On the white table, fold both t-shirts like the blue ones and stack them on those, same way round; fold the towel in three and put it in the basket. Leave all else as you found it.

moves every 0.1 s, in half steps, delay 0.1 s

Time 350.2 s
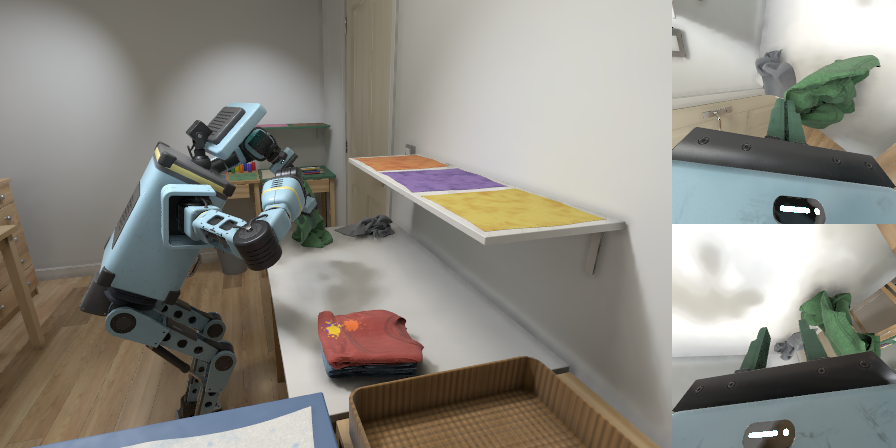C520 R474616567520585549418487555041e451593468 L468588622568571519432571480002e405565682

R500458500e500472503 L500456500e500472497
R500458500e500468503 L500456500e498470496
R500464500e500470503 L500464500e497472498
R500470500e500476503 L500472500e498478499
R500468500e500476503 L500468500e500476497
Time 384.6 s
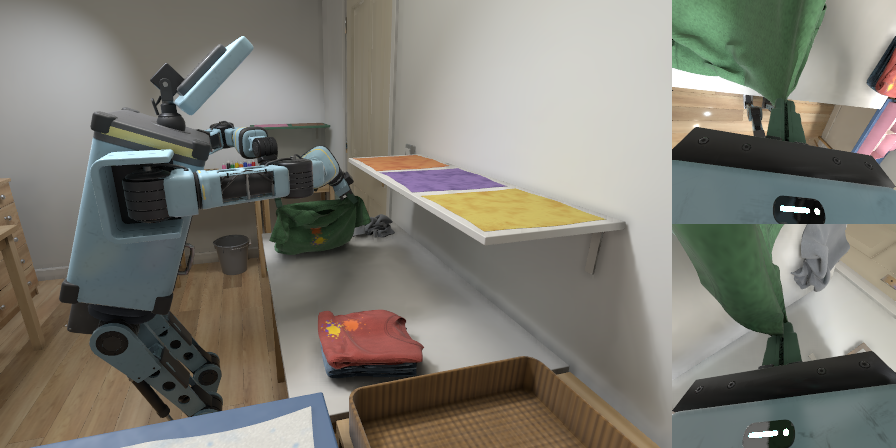C520 R516604593552572546478460589002e472559492 L450604577522593471522466409002e385548650

R497498508 L498500506 B500497499
R499500504 L499500504
hold
L499500502
hold
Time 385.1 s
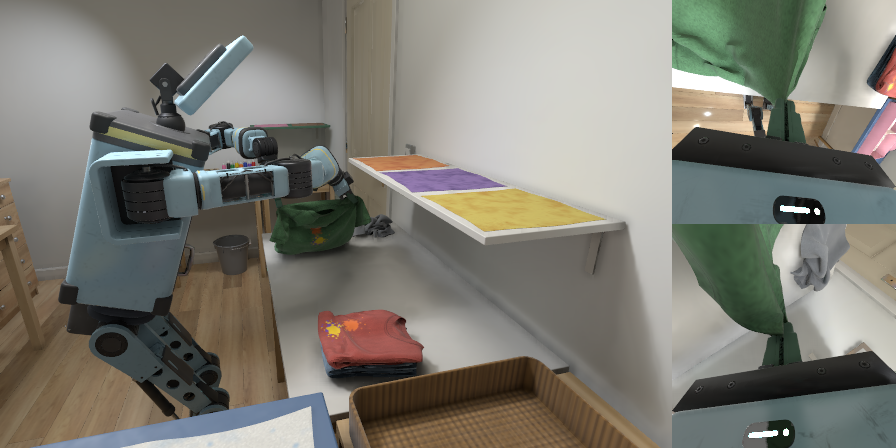C520 R516604593552572546478460589002e471559492 L450604577522593471522466409002e384548649

hold
hold
hold
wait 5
R503506490 L503506490504500501500
R507514478 L507514478508500503500
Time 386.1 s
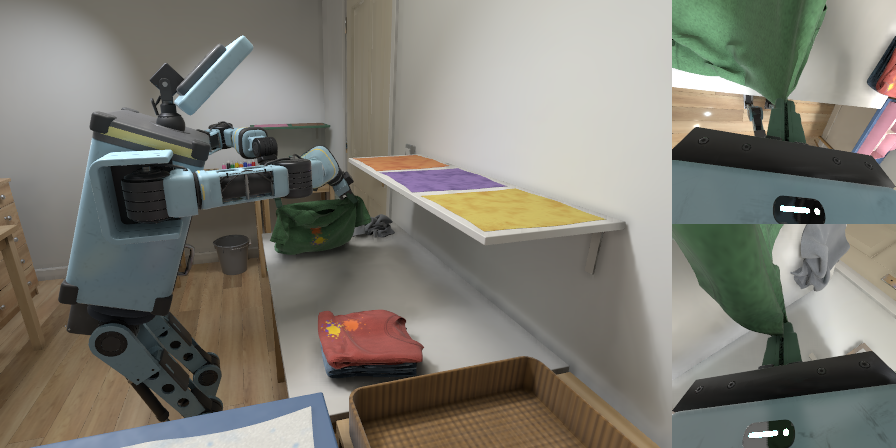C520 R516604593552572546478460589002e472559491 L450604577522593471522466409002e386548649

R512518471 L510516470509500502500
R514518468 L512516469510500503500
R512518469500498503500 L510518467510500503500
R510520467 L510520467510500503500
R513520464 L511520466513500503500
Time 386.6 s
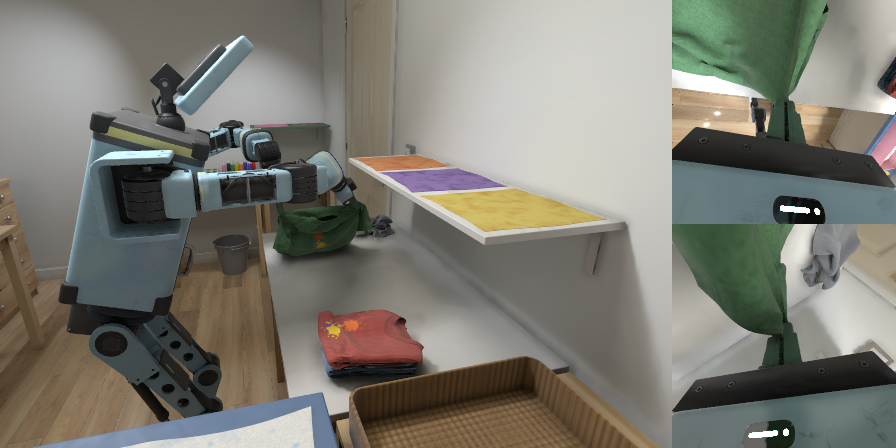C520 R519609585551573546478459589002e477562483 L453609569520596480523476406002e401546643

R514522463 L513520464513500503500
R515520461499500502500 L514520463512500504500e562490459
R515520461 L514522463512500504500e562488452
R515520461 L514520463513500503500
R515522461502500501500 L515520461513500503500
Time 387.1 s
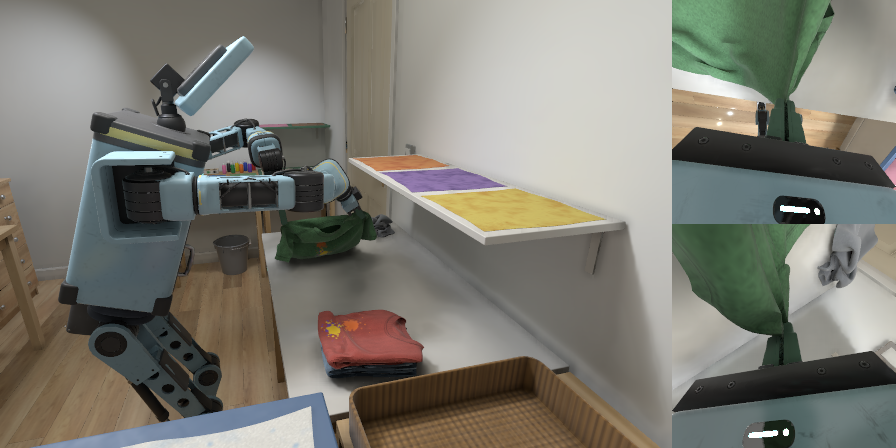C520 R523614574550573546478460589002e480564473 L456615558516598492523488403002e418543631

R516524459 L515522461513500503500
R517522462 L515520461513502503500
R517520462502500501500 L515520461512502504500
R515520461 L514520463510500503500
R515520461 L514520463510500503500
